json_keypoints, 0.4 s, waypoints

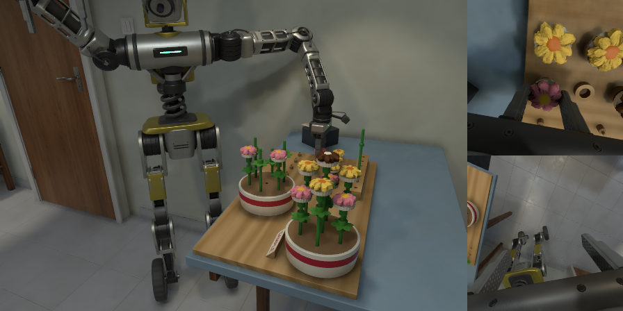R 401 -268 552, 0 0 -100, 0 -100 0, 110. L 224 532 52, 0 0 -100, 75 -66 0, 45. Base. Camera 1354 -16 572, -90 16 -40, 19 98 -4
{"right": {"points": [401.2, -268.4, 671.7, 401.2, -203.4, 551.7, 401.2, -333.4, 551.7]}, "left": {"points": [224.0, 532.2, 171.8, 248.2, 510.5, 51.8, 199.5, 553.7, 51.8]}, "base": [0.0, 0.0, 0.000]}

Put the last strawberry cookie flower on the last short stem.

{"left": {"points": [224.0, 532.1, 181.8, 246.7, 511.8, 61.7, 201.1, 552.2, 61.8]}}
